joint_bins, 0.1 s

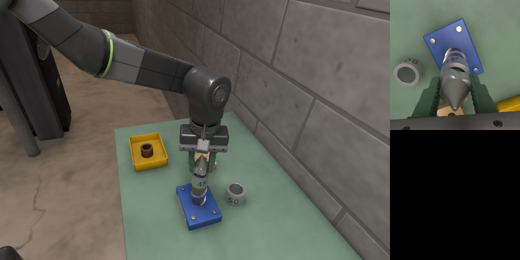R joints -11 43 72 0 65 -50, 623 45 172, 0 0 -100, -87 49 0, 37. Torso joints 485. Camera 388 -299 600, 42 68 -60, 87 -49 5

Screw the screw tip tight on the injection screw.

128 128 128 128 128 171 0 128
